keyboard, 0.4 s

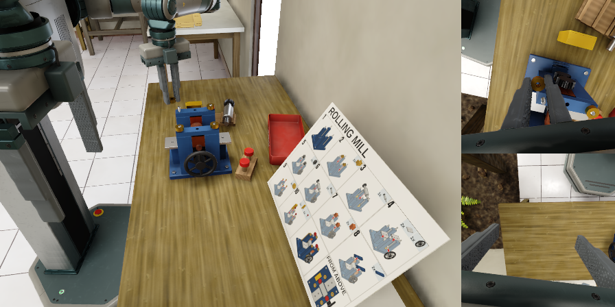R -219 285 316, 0 100 0, 2 0 100, 128. L -178 434 821, 0 100 0, 86 0 52, 21. Base. Camera 1424, 0 62 79, 100 0 0

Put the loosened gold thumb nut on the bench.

L> a18 f49 w24 e47 x10
